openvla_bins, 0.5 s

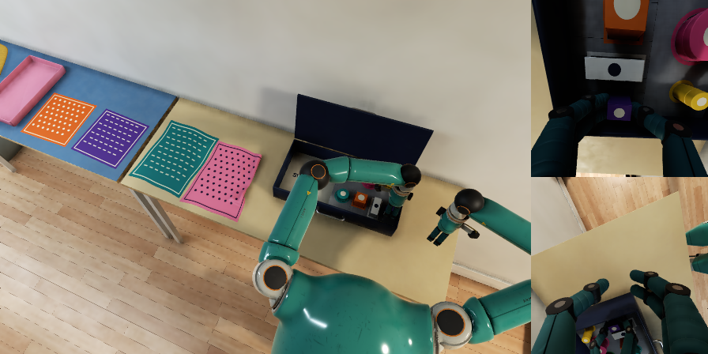R 565 183 1225, 5 49 87, -67 66 -34, 29, tips 0 -23 146, 12 22 147, -12 23 147. L 457 112 1368, 5 49 87, 37 -82 44, 25, tips 0 21 145, 12 -21 146, -12 -21 146. Base. Camera 1329, -4 -50 -87

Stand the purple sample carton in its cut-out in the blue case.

114 132 129 127 122 118 64 128 126 128 128 130 128 128 129 128 128 129 130 128 128 128 21 128 133 130 128 123 130 128 123 130 128 128 128
